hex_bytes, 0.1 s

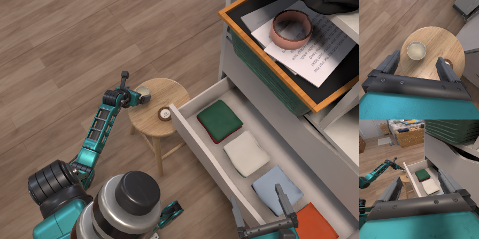R 130 734 112, -19 34 92, 96 -11 24, 94. L -251 1170 615, 25 81 53, 91 0 -43, 94. Camera 1721, -6 92 39, 100 6 0

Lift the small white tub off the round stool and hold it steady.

8008008008008008000007FD80080C800800800000
